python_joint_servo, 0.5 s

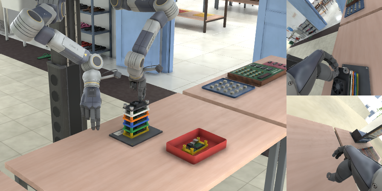R joints 48 87 -131 109 35 -72 129, 438 -279 968, 0 0 -100, 73 -68 0, 57, tips 15 11 124, 24 83 125, 7 83 125, -10 40 66, -22 39 59. L joints -8 87 -128 71 -65 88 18, 367 47 962, 0 -1 -100, 60 -80 1, 9, tips 15 -34 124, 24 -58 125, 6 -59 126, -10 -42 56, -22 -42 51. Torso joints 736. Base. Camera 1613 -1261 1686, -64 68 -37, 72 69 1
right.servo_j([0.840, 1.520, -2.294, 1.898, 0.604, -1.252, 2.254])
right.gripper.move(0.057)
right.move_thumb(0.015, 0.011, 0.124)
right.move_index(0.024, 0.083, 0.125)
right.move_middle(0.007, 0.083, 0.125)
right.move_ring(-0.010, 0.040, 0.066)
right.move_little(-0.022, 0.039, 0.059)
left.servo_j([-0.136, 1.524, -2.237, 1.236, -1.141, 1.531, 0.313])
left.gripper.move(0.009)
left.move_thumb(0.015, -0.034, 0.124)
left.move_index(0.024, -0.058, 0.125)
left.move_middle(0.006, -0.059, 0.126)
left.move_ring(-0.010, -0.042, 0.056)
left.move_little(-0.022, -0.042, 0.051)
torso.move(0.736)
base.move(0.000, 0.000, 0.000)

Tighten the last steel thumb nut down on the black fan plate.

right.servo_j([0.840, 1.522, -2.292, 1.899, 0.607, -1.252, 2.252])
right.gripper.move(0.058)
right.move_thumb(0.015, 0.010, 0.124)
right.move_middle(0.006, 0.083, 0.125)
right.move_little(-0.021, 0.039, 0.059)
left.servo_j([-0.206, 1.553, -2.263, 1.438, -1.475, 1.531, 0.011])
left.gripper.move(0.000)
left.move_thumb(0.016, -0.046, 0.120)
left.move_index(0.022, -0.052, 0.123)
left.move_middle(0.006, -0.052, 0.123)
left.move_ring(-0.010, -0.043, 0.055)
torso.move(0.735)
